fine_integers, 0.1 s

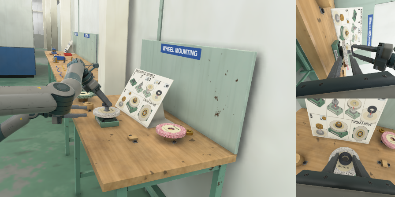R 853 34 118, 63 -10 -77, -15 -99 1, 55. L 749 91 64, 89 -46 -1, 1 0 100, 32. Base. Camera 211 -1017 490, 64 72 -26, 76 -65 7
85325,3410,11764,28919,-2173,10493,5514,74859,9129,6421,14078,8574,8463,3190,0,0,0

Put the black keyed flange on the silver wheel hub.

85175,3322,11241,28952,-2345,10499,4506,74852,9141,6419,14087,8571,8468,3190,-3,3,2
